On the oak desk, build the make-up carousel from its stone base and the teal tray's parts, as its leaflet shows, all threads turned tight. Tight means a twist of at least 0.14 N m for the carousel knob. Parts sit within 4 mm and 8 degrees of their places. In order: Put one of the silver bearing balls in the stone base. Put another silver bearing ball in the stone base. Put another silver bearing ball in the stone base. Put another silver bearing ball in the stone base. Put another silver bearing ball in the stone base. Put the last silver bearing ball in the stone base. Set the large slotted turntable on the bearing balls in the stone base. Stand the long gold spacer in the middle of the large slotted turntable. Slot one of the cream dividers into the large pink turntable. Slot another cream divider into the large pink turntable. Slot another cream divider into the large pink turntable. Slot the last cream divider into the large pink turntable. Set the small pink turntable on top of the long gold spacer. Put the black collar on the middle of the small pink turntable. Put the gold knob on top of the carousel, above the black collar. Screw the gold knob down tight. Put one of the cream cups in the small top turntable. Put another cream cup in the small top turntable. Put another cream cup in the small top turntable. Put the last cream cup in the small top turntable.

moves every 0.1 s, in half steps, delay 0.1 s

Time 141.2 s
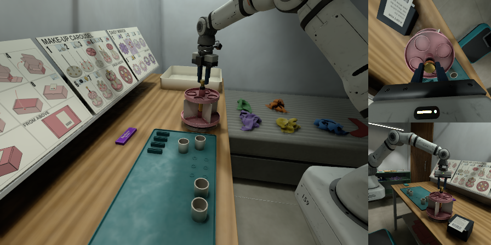C531 R523568458500600499565500424030e568486381

R500500500500612500500
R500500500499610499500
R500500500499610499500
R500500500500612500500
R500500500500606500500
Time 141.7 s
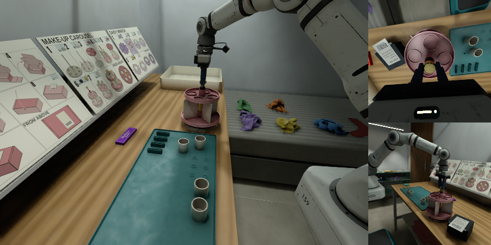C531 R523568458500600499469499405030e568486381

R500500500500566500500
R500500500500524500500
hold
hold
R500500500500500500510
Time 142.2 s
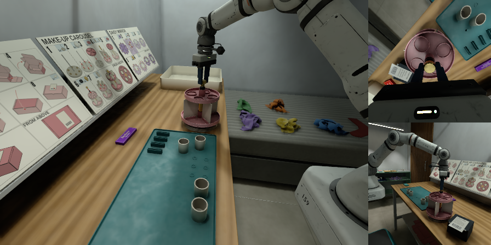C531 R523568458500600499427500432030e568486381

hold
hold
hold
R500498500500492500500
R500498500500454500500
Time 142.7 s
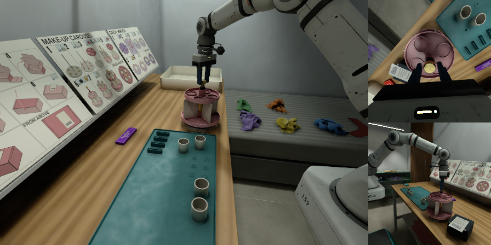C531 R523568458500600499427500431040e568486381

R501500499499414501500
R501500499499394501500
R501500501500388500500
R500500500501388501500
R500500500500388500500
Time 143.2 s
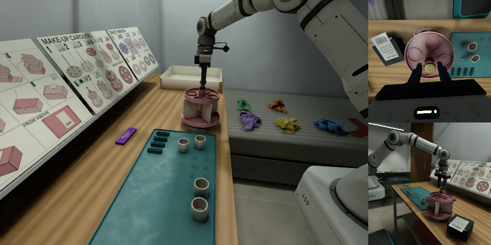C531 R523568458500600499502499400040e568486381

R500498500500388500500
R500500500500388500500
R500500500499390501500
R500498500500390500500
R500500500500388500500
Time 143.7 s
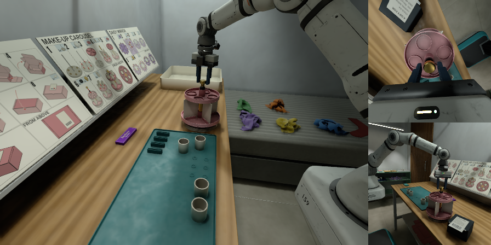C531 R523568458500600499586500450040e568486381

R500500500500388500500
R500500500500388500500
R500500500500388500500
R500498500500388500500
R500498500500390500500
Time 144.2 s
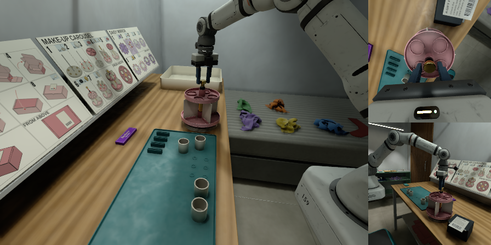C531 R523568458500600499587500548040e568486381

R500500500500390500500
R500500500500388500500
R500500500500388500500
R501500499500388500500
R501500499500388500500
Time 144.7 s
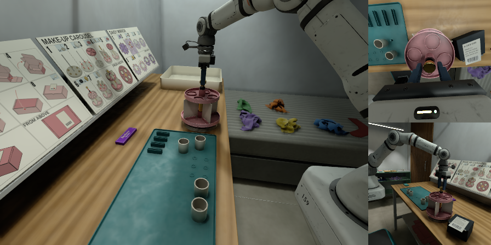C531 R523568458500600499504501600040e568486381

R500500500500388500500
R501500501500390500500
R500500500500390500500
R500498500500388500500
R500498500500388500500
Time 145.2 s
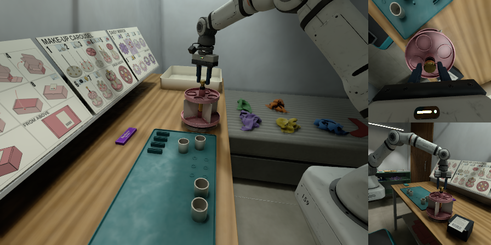C531 R523568458500600499417500555040e568486381

R500500500500388500500
R500500500499396501500
R500500500499434501500
R500500500500476500500
hold
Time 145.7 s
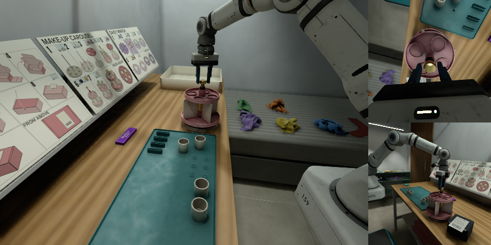C531 R523568458500600499402500479040e568486381

R500500500500500500460
hold
hold
hold
hold
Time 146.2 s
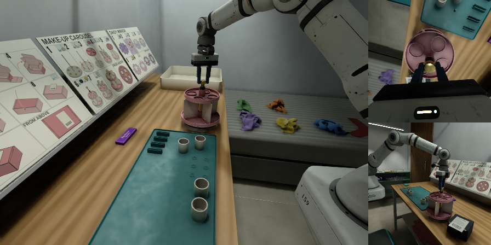C531 R523568458500600499403500477030e568486381

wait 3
R501498499500546500500
R501498499500592500500
R501498499500610500500
R501498499500612500500
R501498499500612500500
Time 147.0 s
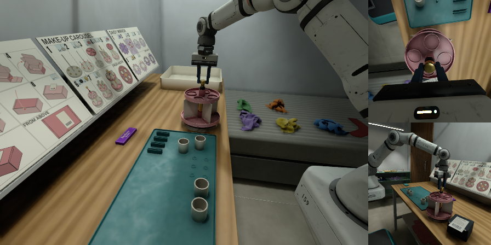C531 R523568458500600499404500529030e568486381

R500498500500612500500
R500498500499612499500
R500498500499612499500
R500498500500612500500
R500498500499612499500
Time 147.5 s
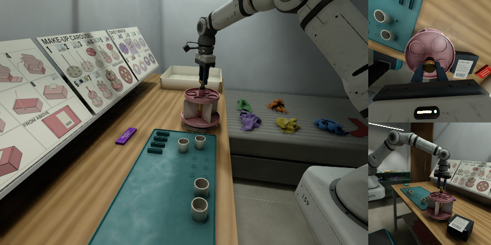C531 R523568458499600499476501597030e568486381

R500498500499612499500
R500498500500610500500
R500498500500610500500
R500498500500612500500
R500498500500612500500
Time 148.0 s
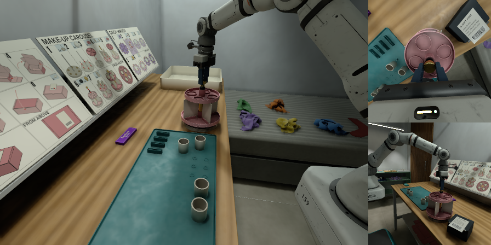C531 R523568458500600499571501571030e568486381

R501498501500612500500
R501498501500612500500
R501498501500612500500
R501498501500612500500
R501498501500612500500
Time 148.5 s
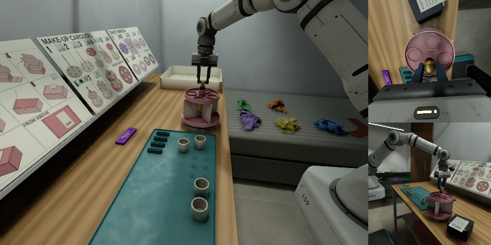C531 R523568458500600499597500476030e568486381

R501498501500612500500
R501498501500612500500
R503498500500612500500
R503498500499612499500
R503498500499612499500
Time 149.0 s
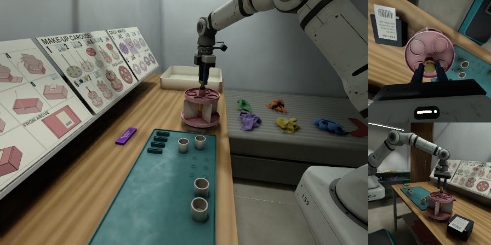C531 R523568458499600499529499404030e568486381

R503498500500610500500
R503498500500610500500
R503498500499604499500
R503498500499568499500
hold
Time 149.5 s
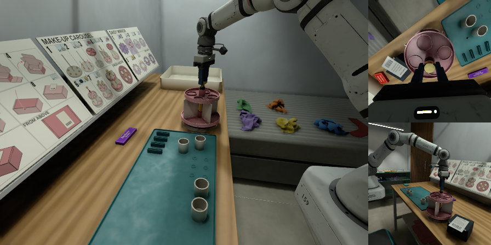C531 R523568458500600499435499424030e568486381

hold
hold
R501498499500500500510
hold
hold
hold
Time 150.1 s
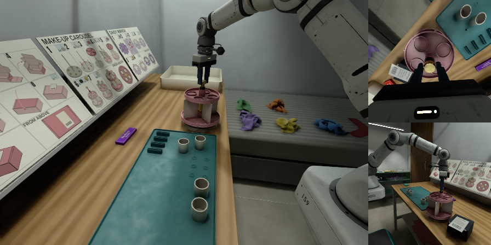C531 R523568458500600499426499432038e568486381

hold
hold
R500500500500474500500
R500500500500432500500
R500500500500400500500
R500500500500390500500
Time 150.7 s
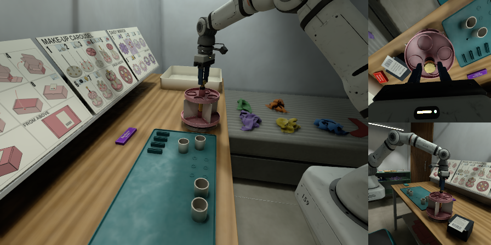C531 R523568458500600499444499417040e568486381

R500500500500388500500
R500500500499388501500
R500500500499388501500
R500500500500388500500
R501500499500388500500
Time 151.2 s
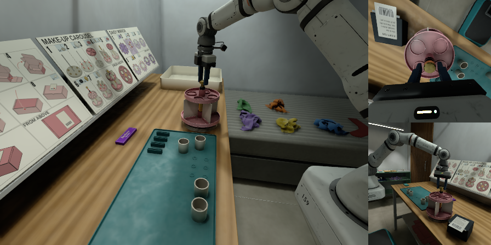C531 R523568458500600499551499414040e568486381

R500498500500390500500
R501498501500390500500
R500500500500388500500
R501500499500388500500
R500500500500388500500
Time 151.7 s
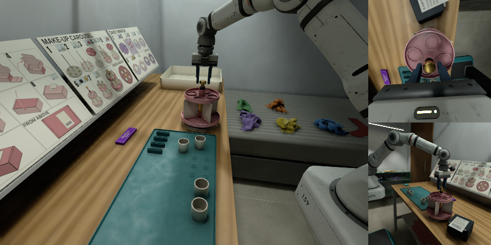C531 R523568458500600499600500499040e568486381

R500500500500388500500
R500500500500390500500
R500500500500390500500
R500498500500388500500
R500500500500388500500
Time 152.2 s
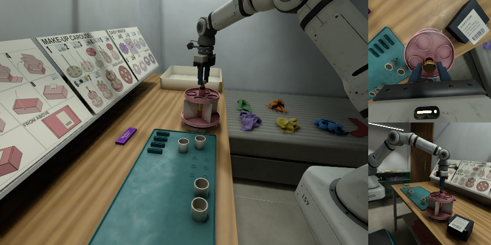C531 R523568458500600499553501585040e568486381

R500500500500388500500
R500500500500388500500
R500498500500388500500
R500498500500390500500
R500500500500390500500
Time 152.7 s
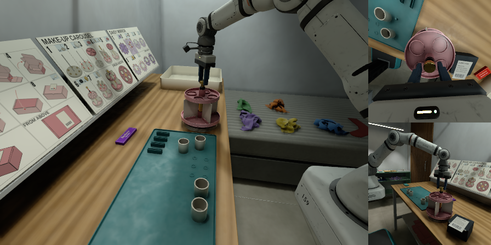C531 R523568458500600499454501589040e568486381

R500500500500388500500
R500500500500388500500
R500500500499388501500
R501500499499388501500
R501500499500414500500
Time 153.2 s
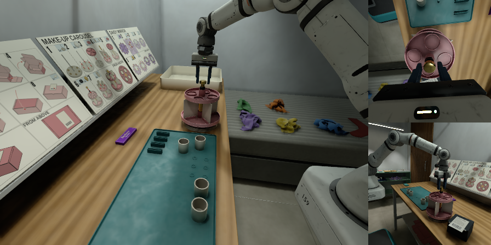C531 R523568458500600499400500507040e568486381

R500498500500458500500
R500498500500488500500
hold
R500500500500500500460
R500500500
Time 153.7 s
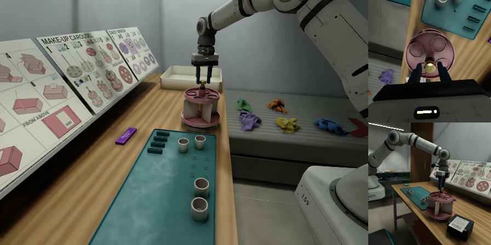C531 R523568458500600499403500477040e568486381

hold
hold
hold
hold
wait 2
R500500500500536500500
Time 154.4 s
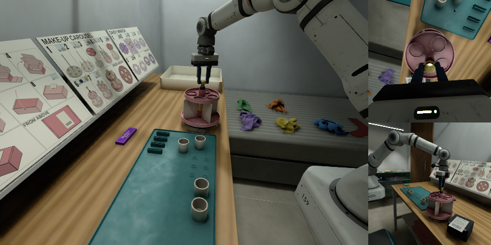C531 R523568458500600499403500477030e568486381

R500500500500572500500
R500500500500586500500
R500500500500586500500
R500500500500586500500
R500500500500588500500
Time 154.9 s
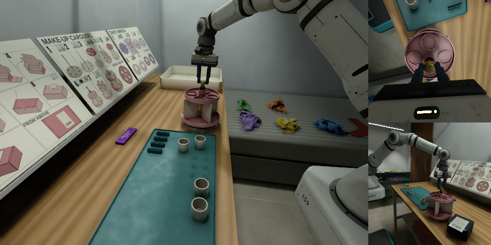C531 R523568458500600499409500541030e568486381

R500500500500588500500
R500500500500586500500
R500500500500586500500
R500500500499586499500
R500500500499586499500
